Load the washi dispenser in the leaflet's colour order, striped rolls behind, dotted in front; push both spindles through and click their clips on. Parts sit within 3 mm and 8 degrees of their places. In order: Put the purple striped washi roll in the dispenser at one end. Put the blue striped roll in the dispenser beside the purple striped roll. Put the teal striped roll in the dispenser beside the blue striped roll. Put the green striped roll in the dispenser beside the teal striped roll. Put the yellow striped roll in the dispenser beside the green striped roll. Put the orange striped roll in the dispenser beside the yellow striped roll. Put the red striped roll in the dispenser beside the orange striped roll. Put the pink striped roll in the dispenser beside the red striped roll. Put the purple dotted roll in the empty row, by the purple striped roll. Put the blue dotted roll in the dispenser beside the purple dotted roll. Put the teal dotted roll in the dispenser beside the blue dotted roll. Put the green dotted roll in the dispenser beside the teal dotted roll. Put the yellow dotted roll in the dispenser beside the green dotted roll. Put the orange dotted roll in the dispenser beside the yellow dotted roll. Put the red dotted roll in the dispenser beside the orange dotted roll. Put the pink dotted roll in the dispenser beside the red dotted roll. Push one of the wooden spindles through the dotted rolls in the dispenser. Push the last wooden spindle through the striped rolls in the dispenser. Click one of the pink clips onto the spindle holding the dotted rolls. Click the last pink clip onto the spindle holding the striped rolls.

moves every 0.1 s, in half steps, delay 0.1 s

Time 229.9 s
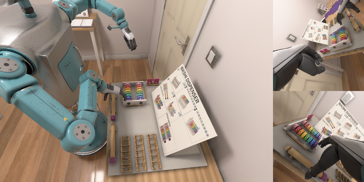C551 R477665370500600500600500509096t515488623i524607624m506606625e456616294 L499636461517599502436509576016t516469624i524438625m506438625e421583524

R496506489t500507502i500494502m500498500
R491512477t500513502i500488502m500492500
R487526470t500516501i500487501m500488500
R486536471i500490500m500489500
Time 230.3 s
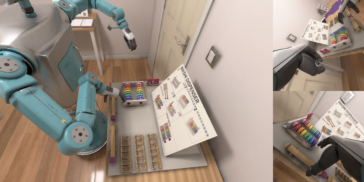C551 R475668366500600500600500509081t515500625i524594626m506599625e453617290 L499636461517599502436510576016t516469624i524438625m506438625e421583524

R491534480t500509499i500491499m500488500
R498524492t500511500i500490500m500488500
R499514498t500514500i500490500m500488500
Rt500512500i500489500m500488500
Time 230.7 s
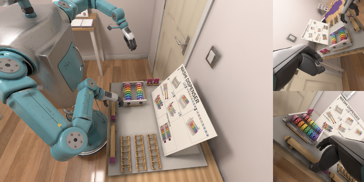C551 R474673363500600500600500508058t515511624i524584626m506585626e450618288 L499636461517599502436509576016t516469624i524438625m506438625e421583524

Rt500509500i500489500m500488500
Rt500500499i500499500m500498500
Rt500505499i500497499m500497499
Rt500502500i500496500m500496500
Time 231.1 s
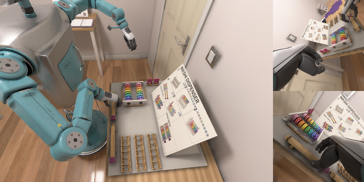C551 R474673363500600500600500508039t515521624i524575626m506575625e450618288 L499636461517599502436509576016t516469624i524438625m506438625e421583524

Ri500496499m500497499
Rt501506499i500495499m500495499
R500502500t500499500i500499500m501500500
R500512500t500504499i500498500m500498500
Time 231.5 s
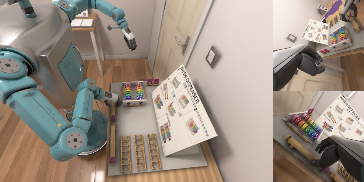C551 R474673363500600500600500508029t516525624i524569625m506570624e450618288 L499636461517599502436509576016t516469624i524438625m506438625e421583524

R500524500500498500500t500497501i500502501m500501501
R500530500t500504500i500499500m500498500e499504503
R500528500t500500501i500498500m500498500e499504503
R500518500t500506500i500492500m500492500
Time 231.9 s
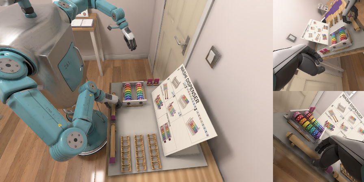C551 R474678363500600500600500509028t515526624i524570625m506570625e450619288 L499636461517599502436509576016t516469624i524438625m506438625e421583524

R498510501t500503500i500491500m500490500
R500504500t500504500i500495500m500495500
Rt500499500i500499500m500500499
Rt500507498i499498499m500498498
Rt501513496i499495498m500495498
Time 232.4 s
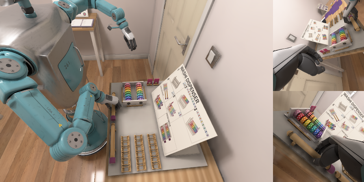C551 R474680363500600500600500509020t515528624i524563626m507563625e449620288 L499636461517599502436509576016t516469624i524438625m506438625e421583524

R500496500t501517495i499492497m499493497
R500480500t501515496
R501466495m499493498
R507460477m500493498
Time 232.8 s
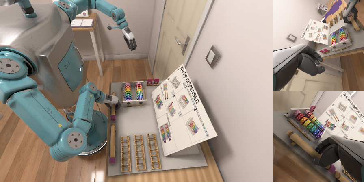C551 R474678363500600500600500509016t515531624i524562625m506562624e450619287 L499636461517599502436509576016t516469624i524438625m506438625e421583524

R514464452
R520478423
R526492402501500502500e447438417
R534500395e440434421
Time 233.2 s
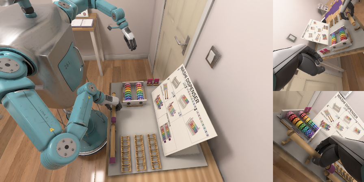C551 R477672351500600500600500509016t515531624i524562625m506562625e443609274 L499636461517599502436510576016t516469624i524438625m506438625e421583524

R544504405e450444441
R563510438
R581514471502502499500
R585516499
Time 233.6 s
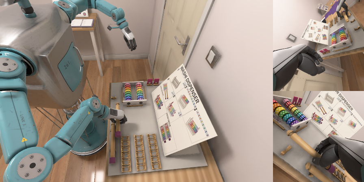C551 R488673335499600501600501509016t515531624i524562625m506562625e438602268 L499636461517599502436509576016t516469624i523438625m506438625e421583524

R573518513
R542520517
R516518516
R503512510
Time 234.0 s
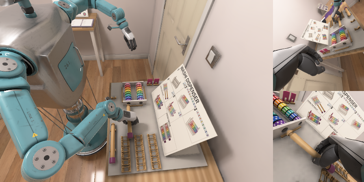C551 R500677337499600501600500509016t515531624i524562625m506562625e444605273 L499636461517599502436509576016t516469624i524438625m506438625e421583524

hold
hold
hold
R499500503
R500502507498498501500
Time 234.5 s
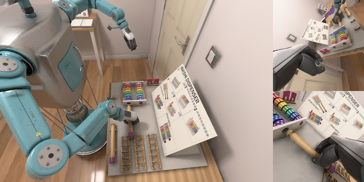C551 R501678338500600501600500509016t515531624i524562625m506562625e444605273 L499636461517599502436509576016t516469624i524438625m506438625e421583524

R499502510
R500500512e508498507
R499500510e508498507
R499500510e508502507
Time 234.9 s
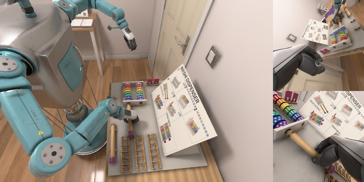C551 R500679340499600501600500509016t515531624i524562625m506562625e446606275 L499636461517599502436509576016t516469624i524438625m506438625e421583524

R498500513e506504506
R499498514e507504508
R498500513e507504508
R499502510
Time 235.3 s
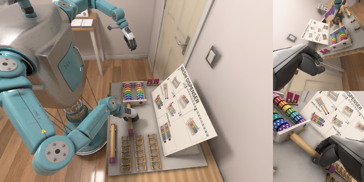C551 R500679343499600500600501509016t515531624i524562625m506562625e447607276 L499636461517599502436509576016t516469624i523438625m506438625e421583524

R500500512
R499498510t502515495
hold
hold
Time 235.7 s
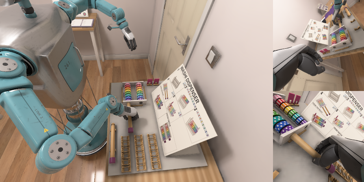C551 R500679344499600500600501509016t515531624i524562625m506562625e448607277 L499636461517599502436509576016t516469624i524438625m506438625e421583524

hold
R499500514
R499500533
R496500553
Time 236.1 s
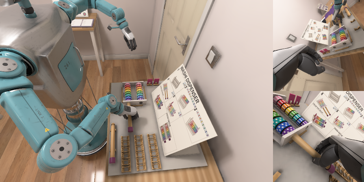C551 R500679348499600501600500509016t515531624i524562625m506562625e450608279 L499636461517599502436509576016t516469624i524438625m506438625e421583524

R493500564
R494500569e532520551
R493500564e529516550
R494500550e520512539
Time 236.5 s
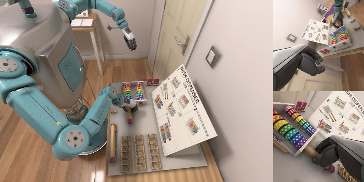C551 R499679361499600501600501509016t516531624i524562625m506562625e456613289 L499636461517599502436509576016t516469624i524438625m506438625e421583524

R496500533t501511497i499494499m500495498
R498500517t500504499i500498499m500498499
Rt500499500i500501500m500501500
Rt500499500m500501500
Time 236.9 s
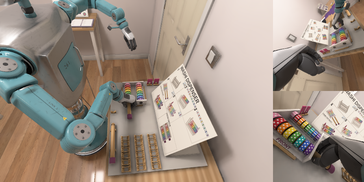C551 R498679366499600500600501509018t515529624i524563625m507563625e457614293 L499636461517599502436509576016t516469624i523438625m506438625e421583524

R501500495t500499500i500502500m500502500
R502500483t500498500i500503500m500502500
R503498466t500494500i500506500m500506500
R506498439t500491500i500509500m500509500
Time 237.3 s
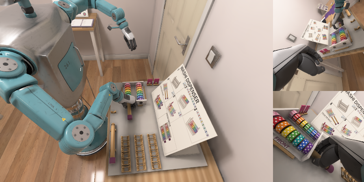C551 R498679362499600500600501509025t515527624i524567625m507567625e456613290 L499636461517599502436510576016t516469624i524438625m506438625e421583524

R511498415499500498500e466470439
R511498403e461464433
R509498404
R506500420
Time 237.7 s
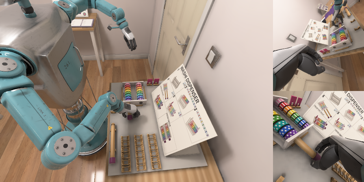C551 R500678343500600500600500509039t515520624i524574625m507574625e448607277 L499636461517599502436509576016t516469624i524438625m506438625e421583524

R502498441
R485500470
R465500495
R462502515
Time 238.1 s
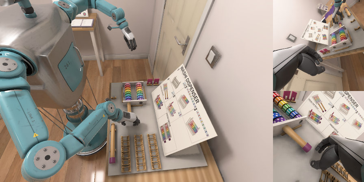C551 R497678336500600500600500509039t515519624i524574625m507574625e442605271 L499636461517599502436510576016t516469624i524438625m506438625e421583524

R472500528
R485500534
R494500534e521508520
R497500534i500501500
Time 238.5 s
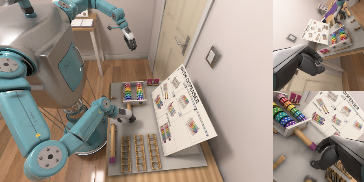C551 R493678342500600500600500509039t515519624i524574625m507574625e444607274 L499636461517599502436509576016t516469624i524438625m506438625e421583524

R498500536
R496502544
R496500549
R496500541
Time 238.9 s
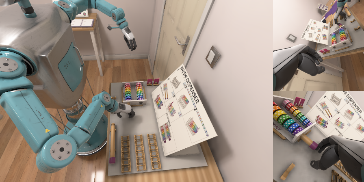C551 R493678351500600500600500509040t515519624i524575625m507574625e449611280 L499636461517599502436509576016t516469624i524438625m506438625e421583524

R497500527
R498500513
R499500505
hold
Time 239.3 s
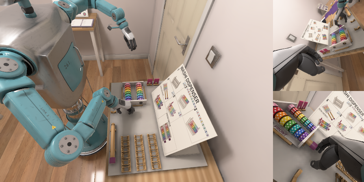C551 R492678355500600500600500509040t515519624i524575625m507574625e450612283 L499636461517599502436509576016t516469624i524438625m506438625e421583524

hold
R500500500
R500500504
R501500509
R500500512
R498500513
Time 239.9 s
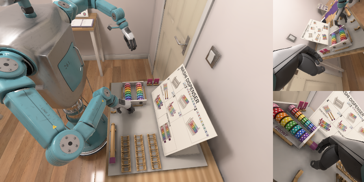C551 R492678356500600500600500509040t515519624i524575625m507574625e451613283 L499636461517599502436509576016t516469624i524438625m506438625e421583524

R498500513
R498500513e511498510
R500500512
R500500512
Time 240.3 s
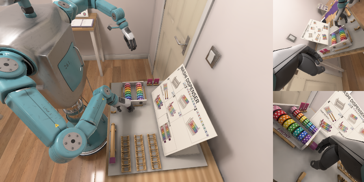C551 R492678358500600500600500509040t515519624i524575625m507574625e452613286 L499636461517599502436509576016t516469624i524438625m506438625e421583524

R500500512
R498500513
R500500512
R500500512
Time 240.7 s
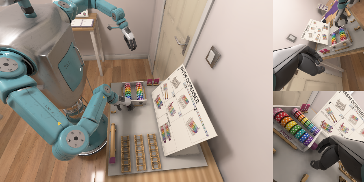C551 R492678361500600500600500509040t515519624i524575625m507574625e454614288 L499636461517599502436509576016t516469624i524438625m506438625e421583524

hold
R499500498500500500500
hold
Ri501500501
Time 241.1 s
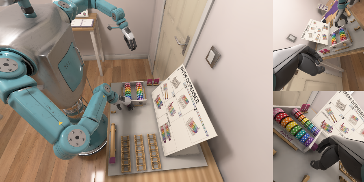C551 R492678361500600500600500508040t515519624i524575625m507574625e454614288 L499636461517599502436509576016t516469624i524438625m506438625e421583524

hold
hold
hold
R497492488
R495484468t500502500i500495499m500497500
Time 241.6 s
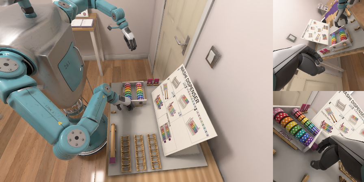C551 R492678361500600500600500509040t515519624i524575626m507574625e454614288 L499636461517599502436509576016t516469624i524438625m506438625e421583524

R491478438i500497499m500499500
R484476412t500507499i499495499m500497499
R477478398t500503500i500499500m500498500e435448417
R475482394t500504500i500498500m500497500
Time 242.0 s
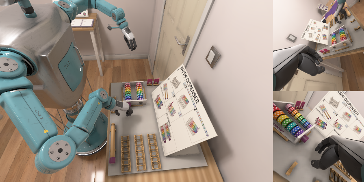C551 R488673344500600500600500509031t515524623i524570625m507571625e443606273 L499636461517599502436510576016t516469624i524438625m506438625e421583524

R474484392501498502500t500499501i500501501m500499501
R472484393t500503500i500498500m500499500
R472484393t500498500i500501500m500501500
R473488398
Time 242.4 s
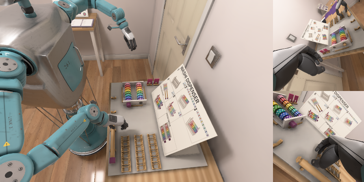C551 R483670321500600500600500510029t515525624i524569625m507570625e424594259 L499636461517599502436510576016t516469624i524438625m506438625e421583524

R479500413
R484512433
R489522462
R495524484
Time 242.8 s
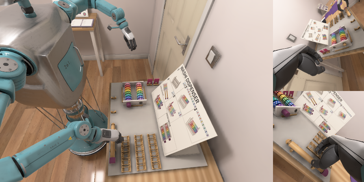C551 R479671307500600500600500510033t515523624i524571625m507571625e412588255 L499636461517599502436510576016t516469624i524438625m506438625e421583524

R498516497
hold
hold
R502512499
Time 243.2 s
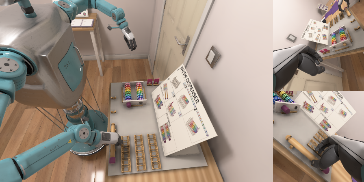C551 R479673306500600500600500510033t515523624i524571625m507571625e413588256 L499636461517599502436509576016t516469624i524438625m506438625e421583524

R503526501498502501500
R500532500
R498528501t500502500i500498500m500497500
R498518501t500507500i500492500m500492500
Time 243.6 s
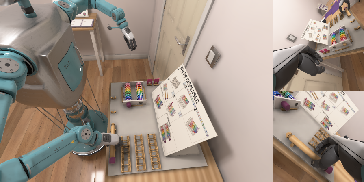C551 R479679306499600500600501509032t515523624i524570625m507570625e415591256 L499636461517599502436509576016t516469624i524438625m506438625e421583524

R500510500t500511500i500489500m500489500
Rt500504500i500498500m500499500
R500502500t500498500i500499500m500499500
Rt500504499i499497499m499497499
Rt501511497i499493498m499493498
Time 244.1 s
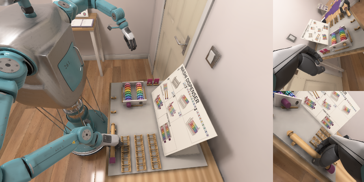C551 R479680306499600500600501509021t515528624i524564625m507564625e416592257 L499636461517599502436509576016t516469624i524438625m506438625e421583524

Rt501517495i499491497m499491496
Rm500492497
hold
hold
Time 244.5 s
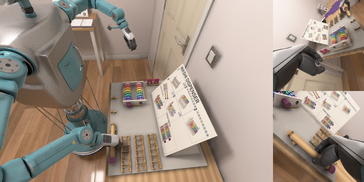C551 R479680306499600500600501509016t515530624i524562625m506562625e416592257 L499636461517599502436509576016t516469624i524438625m506438625e421583524

R500486500
R504472502
R517466509
R533470520
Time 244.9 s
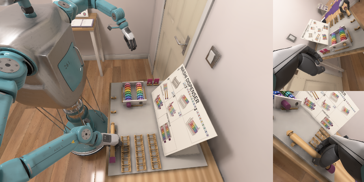C551 R479677307499600500600501509016t515530624i524562625m507562625e415591256 L499636461517599502436509576016t516469624i524438625m506438625e421583524

R556482537502500499500e552512514
R574494547
R585500555
R587500558
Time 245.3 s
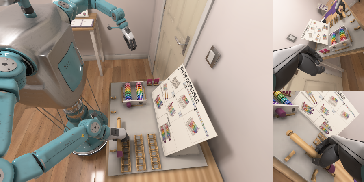C551 R492674315500600500600500509016t515530624i524562625m507562625e429595261 L499636461517599502436509576016t516469624i523438625m506438625e421583524

R587500558
R588498555
R583502556e573514554
R576504555502500499500e567510556
